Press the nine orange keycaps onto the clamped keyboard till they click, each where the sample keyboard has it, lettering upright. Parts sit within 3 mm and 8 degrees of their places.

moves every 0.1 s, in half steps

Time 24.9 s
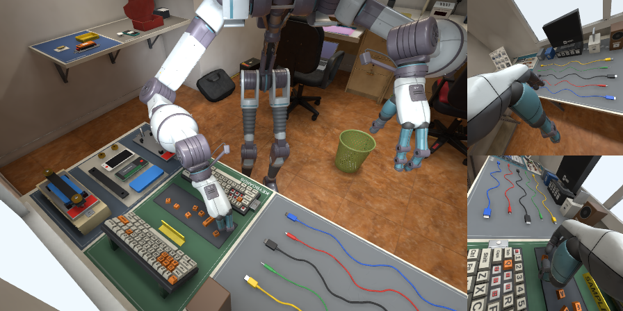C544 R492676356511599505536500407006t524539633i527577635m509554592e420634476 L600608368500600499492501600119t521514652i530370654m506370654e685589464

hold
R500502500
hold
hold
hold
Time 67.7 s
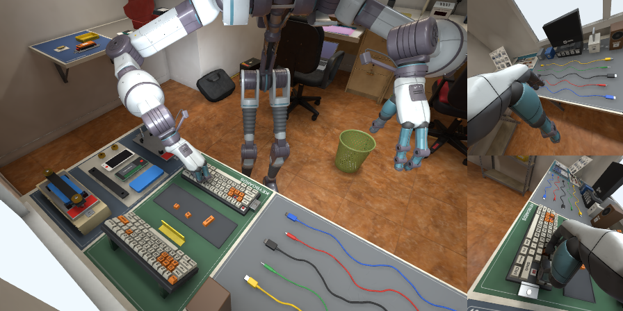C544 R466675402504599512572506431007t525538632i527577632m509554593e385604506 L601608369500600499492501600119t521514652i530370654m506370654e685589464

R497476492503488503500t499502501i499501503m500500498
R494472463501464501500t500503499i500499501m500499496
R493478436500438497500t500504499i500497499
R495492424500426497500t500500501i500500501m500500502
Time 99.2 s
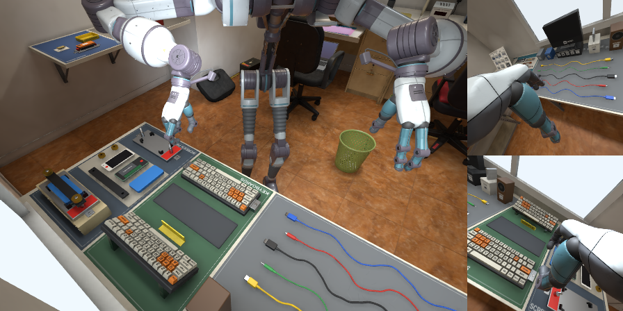C544 R456638415510599495453500412031t524523635i524593637m508555593e375561513 L600608368500600499492501600119t521514652i530370654m506370654e685589464

R472454494499474499500e501360533
R476470496499482499500e507402524
R487488499500490500500
R496498499
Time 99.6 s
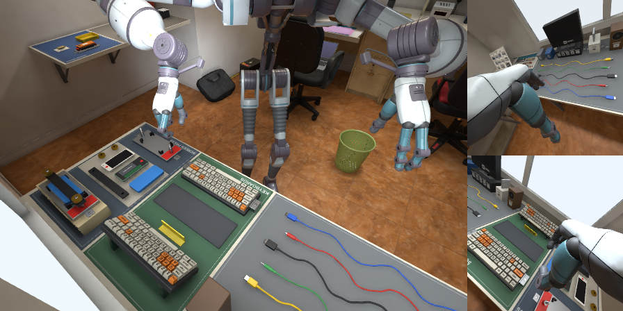C544 R452631414511599496466500406031t524523635i524593637m508555593e375540518 L600608369500600499492501600119t521514652i530370654m506370654e685590464

hold
hold
hold
hold
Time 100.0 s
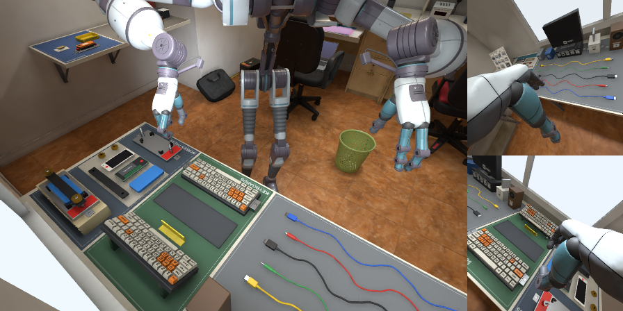C544 R451631414511599496466500406031t524523635i524593637m508555593e375540518 L600608368500600499492501600119t521514652i530370654m506370654e685590463

R500498500
hold
R500500500
hold
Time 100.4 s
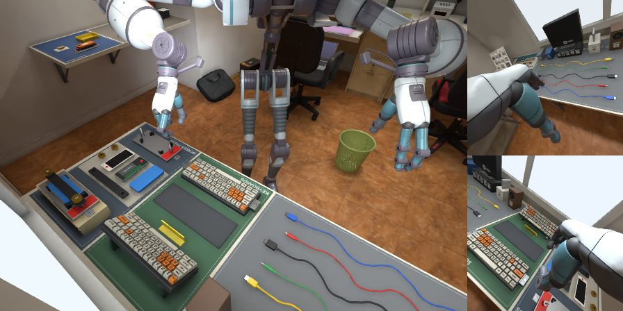C544 R451630414511599496466500406031t524523635i524593637m508555593e375539518 L600608368500600499492501600119t521514652i530370654m506370654e685590463

hold
hold
hold
hold
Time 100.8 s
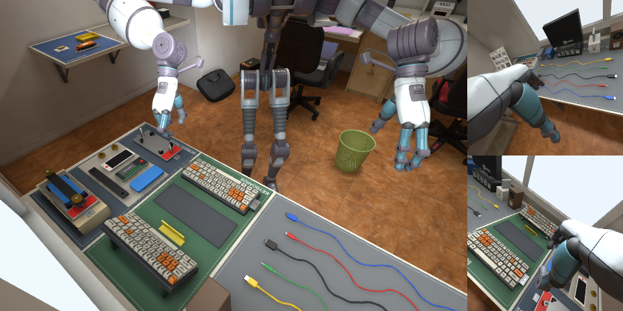C544 R451630414511599496466500406031t524523635i524593637m508555593e375539518 L600608369500600499492501600119t521514652i530370654m506370654e685590464

hold
hold
hold
hold
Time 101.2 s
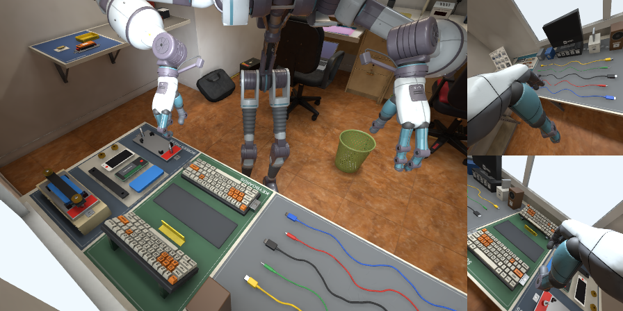C544 R451630414511599496466500406031t524523635i524593637m508555593e375539518 L600608368500600499492501600119t521514652i530370654m506370654e685590464

done
